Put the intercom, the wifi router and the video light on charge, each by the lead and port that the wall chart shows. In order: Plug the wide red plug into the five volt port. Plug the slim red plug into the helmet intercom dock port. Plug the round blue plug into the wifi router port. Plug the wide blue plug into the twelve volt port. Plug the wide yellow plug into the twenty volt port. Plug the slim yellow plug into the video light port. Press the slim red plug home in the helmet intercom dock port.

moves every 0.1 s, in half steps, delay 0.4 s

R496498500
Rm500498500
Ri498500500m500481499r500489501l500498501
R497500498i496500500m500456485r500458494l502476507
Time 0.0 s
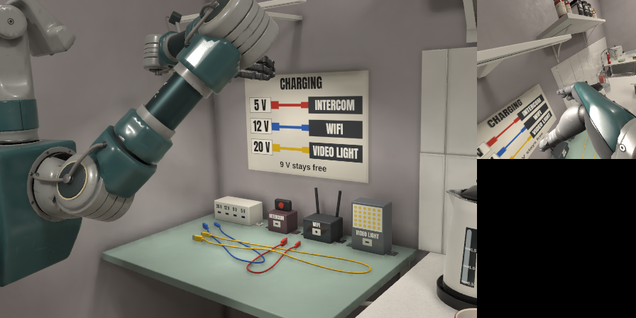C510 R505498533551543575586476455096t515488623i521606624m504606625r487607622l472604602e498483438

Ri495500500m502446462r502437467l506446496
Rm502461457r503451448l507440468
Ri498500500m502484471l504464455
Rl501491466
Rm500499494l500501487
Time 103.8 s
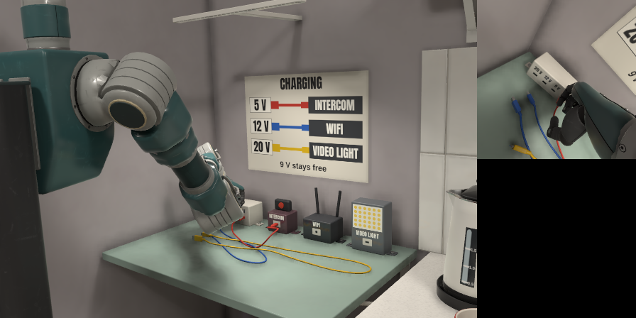C510 R486603595504600501563497578012t517528607i517566608m506544574r490541566l479539560e482568492

R482512508509526501500e485482521
R486518504506518501500e488486516
R493514500e495492509
hold
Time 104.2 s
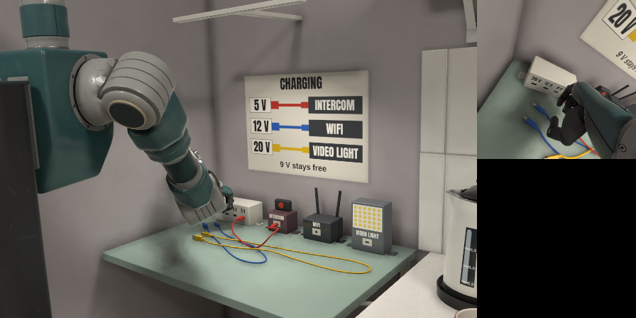C510 R480605599503599510586492551012t517528607i517566608m506544574r490541566l479539560e474565498

hold
hold
R498516511e498484515
R500532523501498503500e495472527
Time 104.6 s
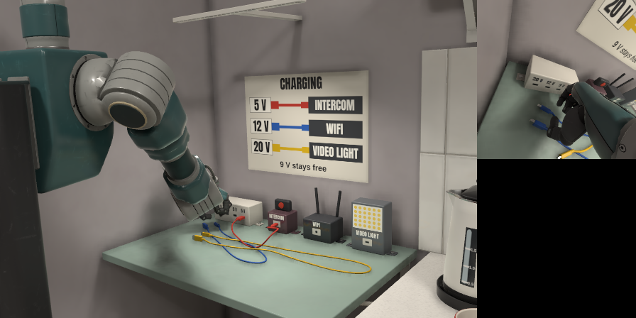C510 R478607600503599514591491541012t517528607i517566608m506544574r490541566l479539560e471563501

R500538521e495472525
R499528509e496484514
R498516499e499494506
R500516496
Rt501498501
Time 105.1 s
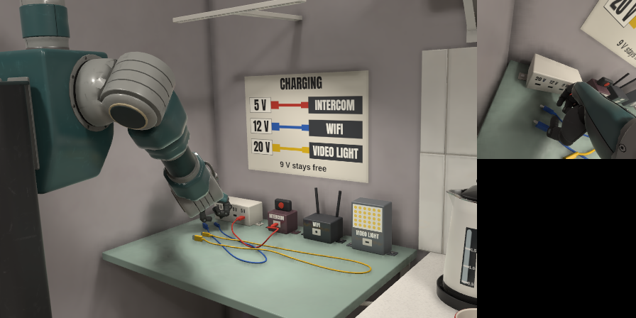C510 R478611603503599514591492542012t517528607i517566608m506544574r490541566l479539560e471560503

Rt500498502
hold
R499512495t500503502i500495500
R499510495t500504501
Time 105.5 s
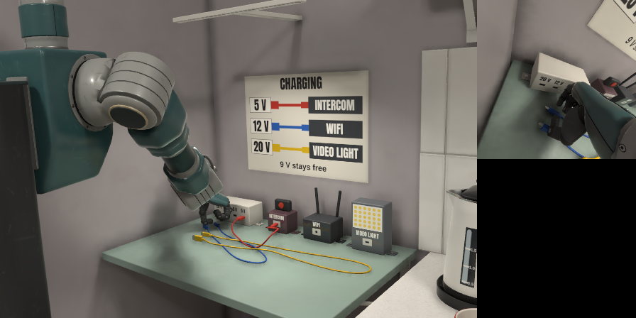C510 R478613604501599515590493542011t517529605i517566608m506544574r490541566l479539560e471558505

R499506495i501495500
Ri501495500
R500504496t501502500i501495500
Rt501503500i500495500
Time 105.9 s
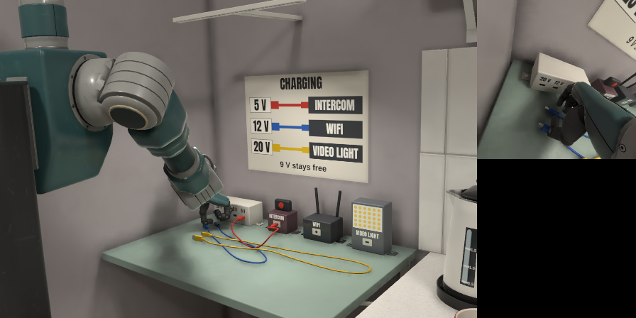C510 R478613604501599514590493542010t517529605i517565608m506544574r490541566l479539560e471558505

Rt500504500i500495500
Rt500504500i500495500
Rt500504500i501495500
hold
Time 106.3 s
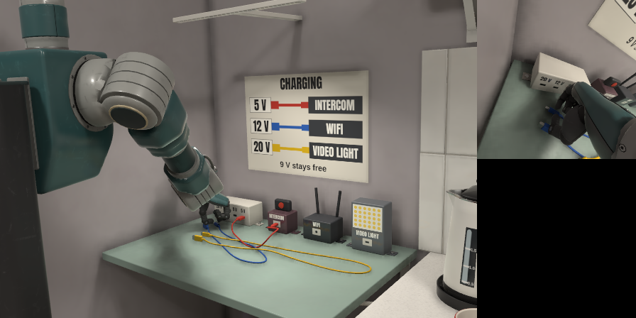C510 R478613604501599514590493542004t517532606i519558608m506544574r490541566l479539560e471558505

Rt500503500
Rt500503500
Rt500504500
Rt500505500
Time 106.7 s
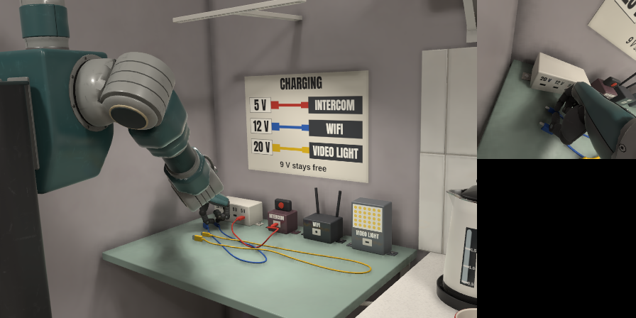C510 R478613604501599514590493542000t517536606i519553608m506543574r490541566l479539560e471558505

Rt500501499i500499499
Rt500502498i500497498m500500498r500500499l500500498
Rm500500497r500500497
Rm500500497l501500497
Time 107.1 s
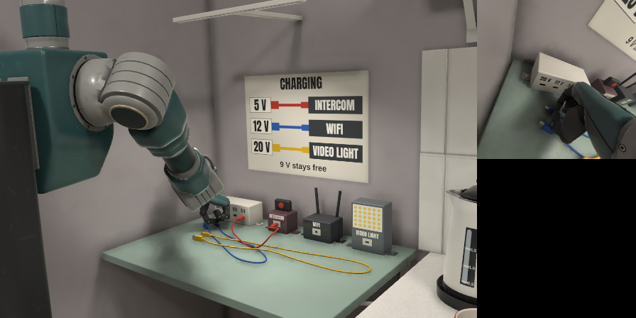C510 R478613604502599514590493542000t518539607i520551608m506544574r490541566l479539560e471558505

R498498499t500501500i500499499
R498500496t500496501i499505500m500500501r500500501l500500501
Rt500491500i499512500m500500502r500500502e504494505
Rt500490499i498514500m500500502
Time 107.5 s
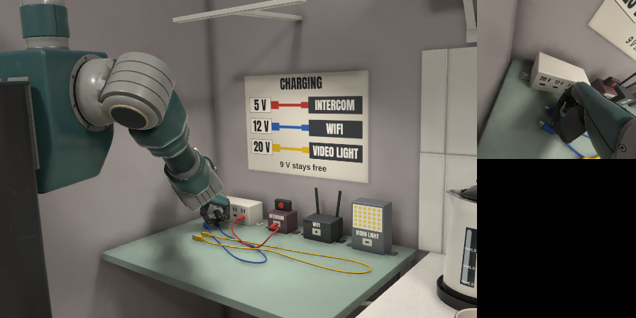C510 R479613604502599514590492542000t518540606i519551608m506544572r490541564l478539558e471558505

Rt500488501m500500502r500500502l500500502
Rt499491501
Rt500492502
Rt499494502
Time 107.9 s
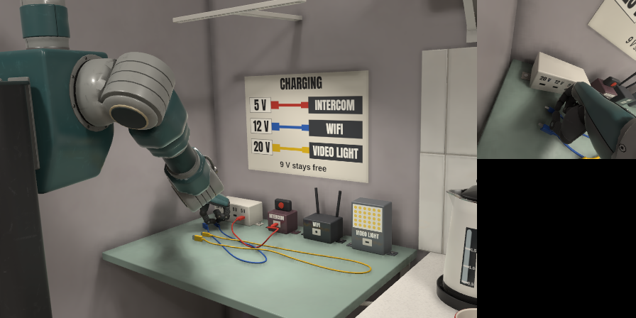C510 R479613604502599514590492542000t518537606i519557608m507544572r490541564l479539558e472558505

hold
hold
Rt499498501e504494505
hold
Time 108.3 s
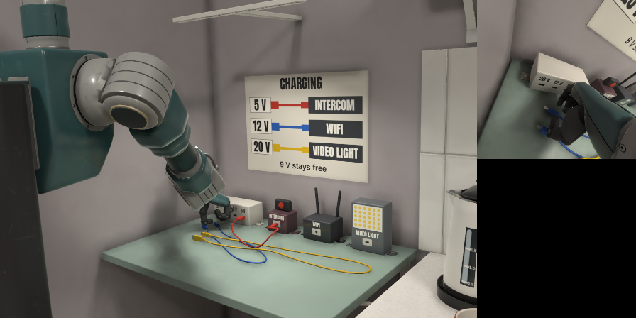C510 R479613604502599514590493542013t518527606i517566608m507544574r490541566l478539560e473558505

R498496496t500499501e512492503
R496478491e522494499
R498462487
R496454486t500502500
R497464489t500503499
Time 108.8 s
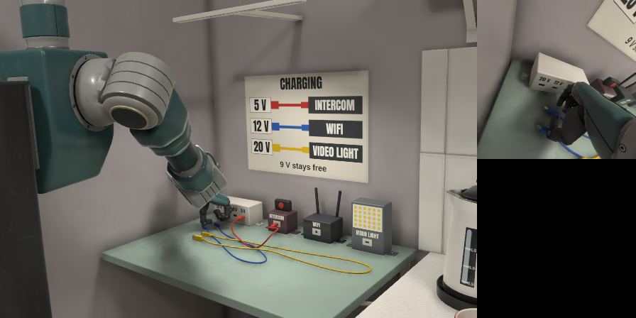C510 R479612604501599514591493542015t517525606i517566608m507544574r490541566l478539560e474557505

hold
hold
hold
hold
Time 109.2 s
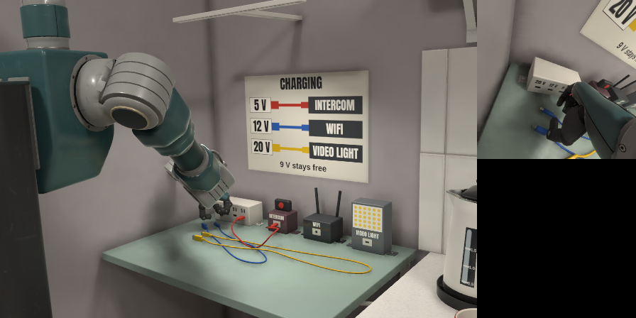C510 R478607602502599514590492542015t517525607i517566608m507544574r490541566l478539560e478557504

hold
R499498497
hold
hold
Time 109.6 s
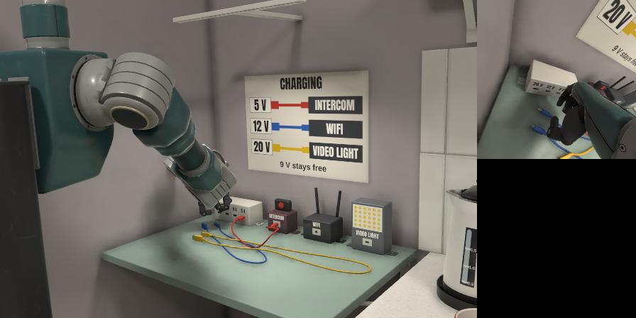C510 R478605602502599514590492542013t517527606i517566608m507544574r490541566l478539560e479557504

hold
R474510494
R451520490500502500500
R440530488e470502508
R449530491501502498500e480494511
R473534495e488488512
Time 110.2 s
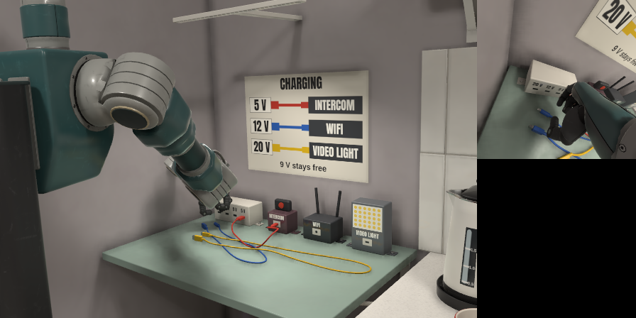C510 R478605602502599514590492542013t517527606i517566608m507544574r490541566l478539560e479557504

R488534497e494490510
R499520497e499492506
R498506496
R491498495
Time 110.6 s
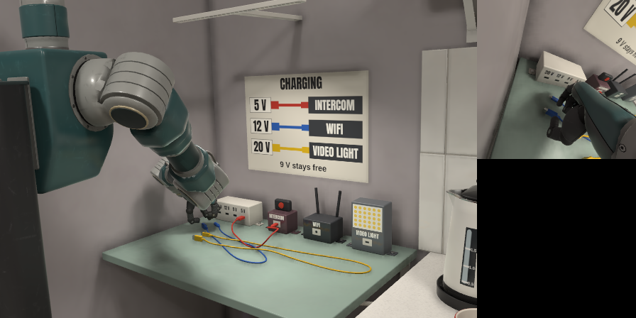C510 R468611600503599514591492541013t517527606i517566608m507544574r490541566l478539560e475557505

R484498491e500496504
R480498491e501494505
R483498490e503492506
R481500489e500494504
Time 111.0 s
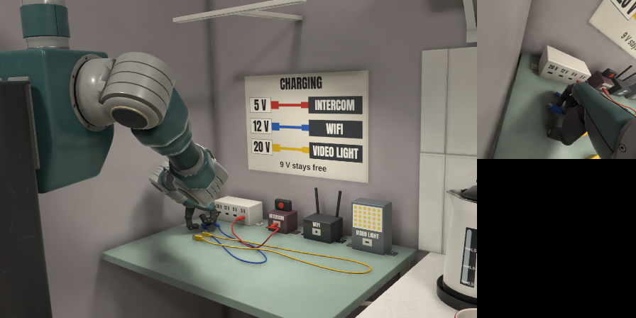C510 R468615600502599514591492541013t517527606i517566608m507544574r490541566l478539560e474556506

R483498490e500494504
hold
R495496497
R503478502e509486508
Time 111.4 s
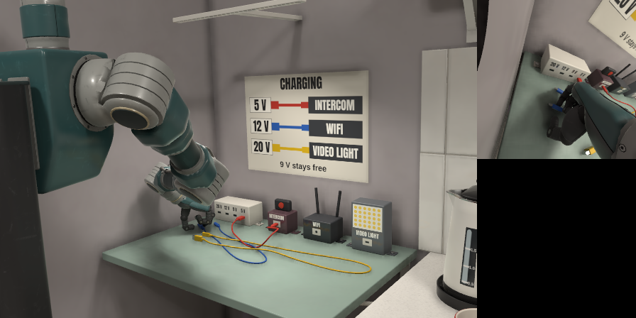C510 R464615598502599514591492541013t517527606i517567608m507544574r490541566l478539560e475556506

R511460504e520478509
R533462510
R550480513
R555490516
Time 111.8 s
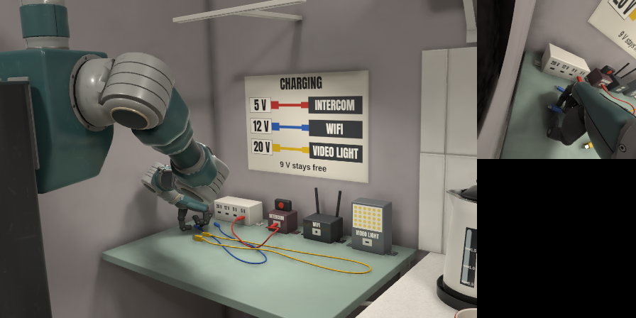C510 R463614597502599514591492541013t517527606i517567608m507544574r490541566l478539560e475555506

R547494514
R536496510
R528496507
R516496505
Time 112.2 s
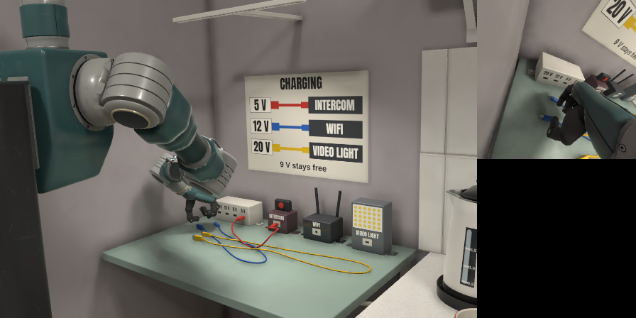C510 R470608600502599514591492541013t517527606i517567608m507544574r490541566l478539560e480552507

hold
hold
hold
R503518506500498500500
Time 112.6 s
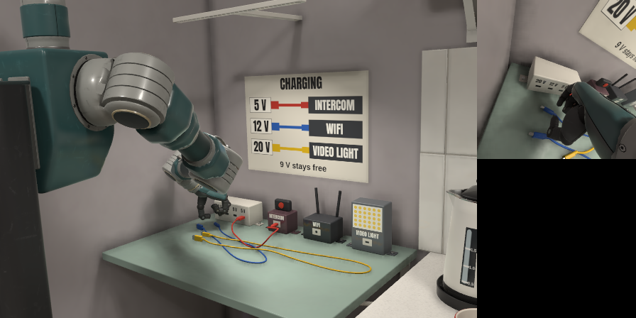C510 R478608602502599514591492541013t517527606i517567608m507544574r490541566l478539560e483550507

R507536511
R506542510500498500500
R500530504
R498516499
hold
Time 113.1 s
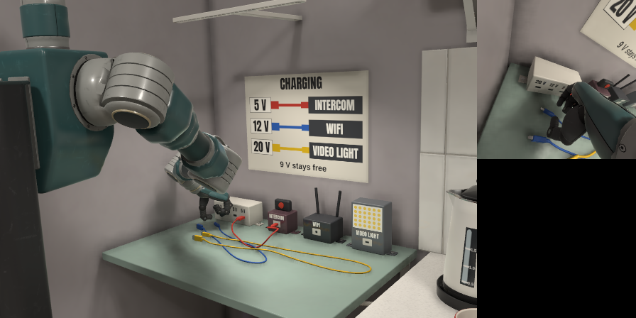C510 R479610603502599514591492542013t517527606i517567608m507544574r490541566l478539560e482550508

hold
hold
R498500499
R498502499
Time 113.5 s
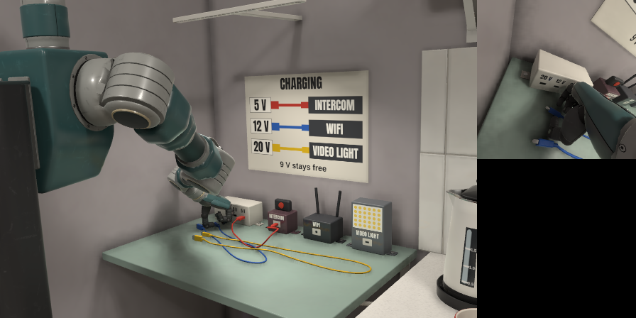C510 R480615605502599514590492542013t517527606i517567608m507544574r490541566l478539560e478551508

R497502498
R497502498
hold
hold
Rt500501501i500497500
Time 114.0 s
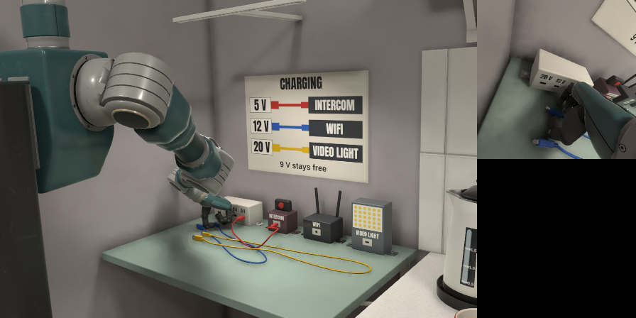C510 R480616605502599514590492542013t517527606i517567608m507544574r490541566l478539560e478551509

Rt501503501i501495500
Ri501495500
R499502497t501504500i501495500
Rt500503500i500495500
Rt500503500i500495500
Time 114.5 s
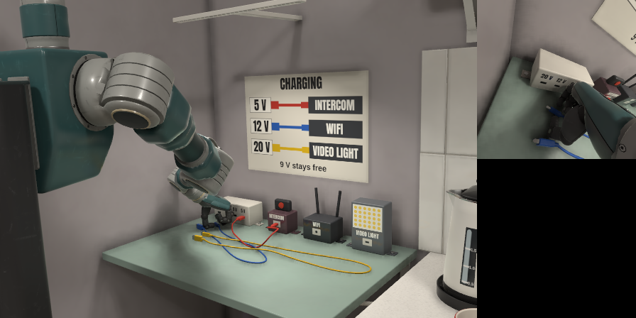C510 R480616605502599514590492542011t517528606i517565608m507544574r490541566l478539560e478551509

Rt500502500i501495500
Rt500503500i501495500
Rt500499500i500499499
Rt500502499i500497498m500500498r500500498l501500498
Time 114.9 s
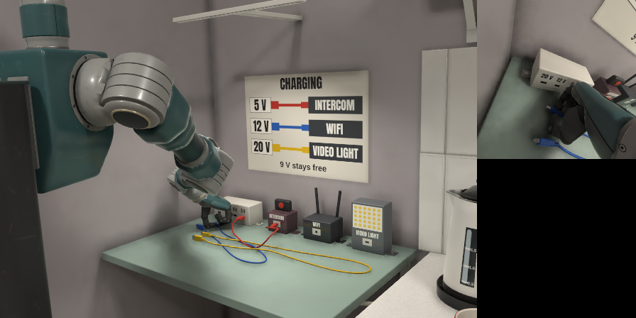C510 R479616605502599514590492542004t518532606i518558608m507544574r490541566l478539560e478551509

Ri500497497m500500497r500500497
Rt500504499i501496498m500500497l501500497
Rm500500497r500500497
Rm500500497l500500498
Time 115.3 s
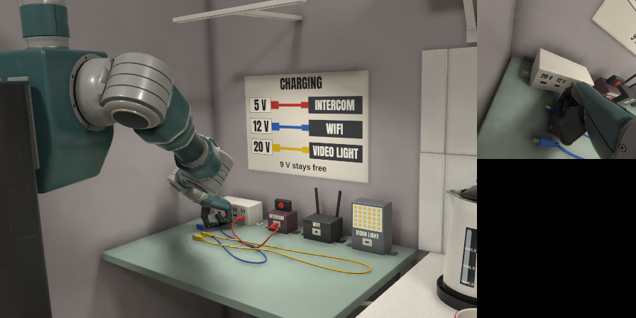C510 R480616605502599514590492542002t518533606i519556608m507544574r490541566l478539560e478551509

Rm500500497r499500497l500500498
Rm500500497r499500497l500500498
R498486499t500507497i501492496m500500497r500501498l500501498
R498466499t501513493i502486492
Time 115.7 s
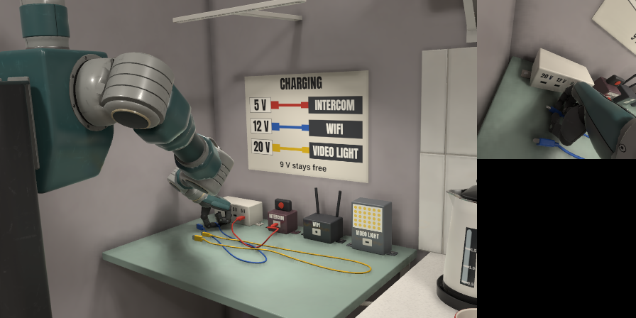C510 R480616605502599514590492542000t518534606i519555608m507544570r491540562l479539556e478551509

R507442492500504500500t502518490i503483489m500501498r500501498l500501498
R519428479500512504500m500501498
R546438457499524509500t502519489i503483488m500501498r500501498l500501498
R576466433497540512500
